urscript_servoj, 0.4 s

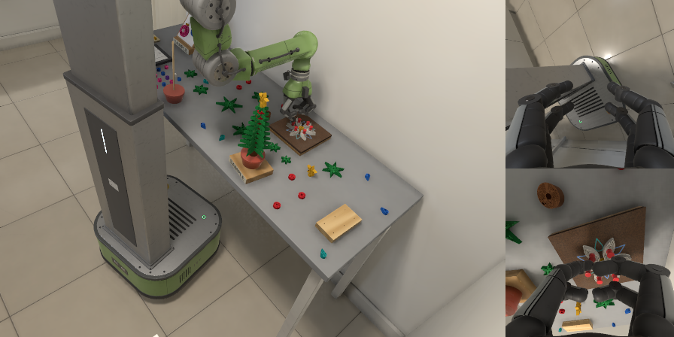R joints 19 -16 15 96 130 118 147, 340 -334 842, -8 -16 -98, 89 -45 0, 0, tips 1 -1 147, 18 11 108, -18 11 108, -18 -11 108. L joints 100 -6 -5 49 135 62 -45, -29 273 600, -33 -26 -91, 54 74 -41, 50, tips 18 33 147, 18 -33 147, -18 -33 147, -18 33 147. Torso joints 844. Base. Camera -597 -743 1630, 60 34 -73, 61 -78 13
servoj([0.3336, -0.2723, 0.2550, 1.6716, 2.2676, 2.0617, 2.5652]) # right
rq_move(255) # right
set_thumb([0.001, -0.001, 0.147]) # right
set_index([0.018, 0.011, 0.108]) # right
set_middle([-0.018, 0.011, 0.108]) # right
set_ring([-0.018, -0.011, 0.108]) # right
servoj([1.7538, -0.1070, -0.0906, 0.8562, 2.3620, 1.0860, -0.7864]) # left
rq_move(154) # left
set_thumb([0.018, 0.033, 0.147]) # left
set_index([0.018, -0.033, 0.147]) # left
set_middle([-0.018, -0.033, 0.147]) # left
set_ring([-0.018, 0.033, 0.147]) # left
set_torso([0.844])
set_base([0.000, 0.000, 0.0000])

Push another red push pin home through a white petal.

servoj([0.4174, -0.3032, 0.2774, 1.7055, 2.2575, 2.0778, 2.4694]) # right
set_thumb([0.000, -0.001, 0.147]) # right
set_index([0.018, 0.012, 0.109]) # right
set_middle([-0.018, 0.012, 0.108]) # right
rq_move(153) # left
set_base([0.000, 0.000, 0.0001])
